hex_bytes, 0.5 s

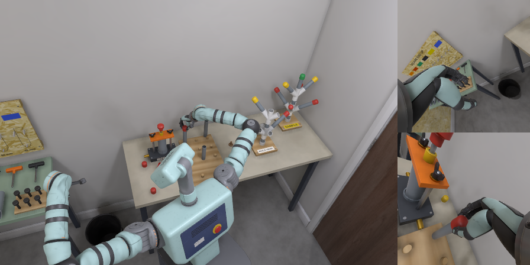R -39 1265 1257, -4 100 -1, -76 -3 65, 22, tips 14 22 104, 21 56 106, 4 57 105. L -507 1055 671, 0 100 0, 62 0 -79, 40, tips 12 -13 105, 20 -66 106, 5 -65 105. Base. Camera 1417, 2 72 69, 100 -3 0

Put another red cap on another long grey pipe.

8047FB81D800800800EB67F97D381F80B8258167FF81580B7FC7FF8038008008007F1800800800800800800800800800800800800
